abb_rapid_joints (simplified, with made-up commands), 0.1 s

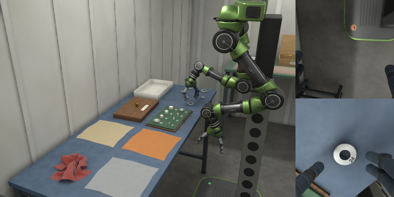R joints 11 -20 129 32 -87 125, 360 -221 921, -2 -3 -100, -67 -74 4, 66, tips 0 -42 145, 12 41 146, -12 41 146. L joints 0 -49 123 0 -103 -6, 116 212 804, 19 -6 -98, -98 7 -20, 126, tips 0 75 145, 12 -74 147, -12 -74 147. Torso joints 698. Base. Camera -122 1648 1690, 38 -85 -38, -91 -40 -1
T_ROB_R: MoveAbsJ [11.1,-20.2,128.5,31.9,-87.0,125.3], v10, fine, tool0;
T_ROB_R: g_MoveTo 66.5;
T_ROB_R: Set_thumb [0.0,-42.3,145.2];
T_ROB_R: Set_index [11.5,41.1,146.0];
T_ROB_R: Set_middle [-11.5,41.4,146.4];
T_ROB_L: MoveAbsJ [0.1,-48.8,123.2,0.0,-103.2,-5.7], v10, fine, tool0;
T_ROB_L: g_MoveTo 126.1;
T_ROB_L: Set_thumb [0.0,75.2,145.4];
T_ROB_L: Set_index [11.5,-74.1,146.5];
T_ROB_L: Set_middle [-11.5,-74.1,146.5];
Set_torso [698.1];
Set_base [0.0,0.0,0.0];

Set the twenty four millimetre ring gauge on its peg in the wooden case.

T_ROB_R: MoveAbsJ [11.2,-21.1,125.2,32.1,-83.2,123.1], v150, fine, tool0;
T_ROB_R: g_MoveTo 67.0;
T_ROB_R: Set_thumb [0.0,-42.2,145.2];
T_ROB_R: Set_index [11.5,41.2,146.0];
T_ROB_R: Set_middle [-11.5,41.1,146.4];
Set_base [0.0,0.2,0.0];
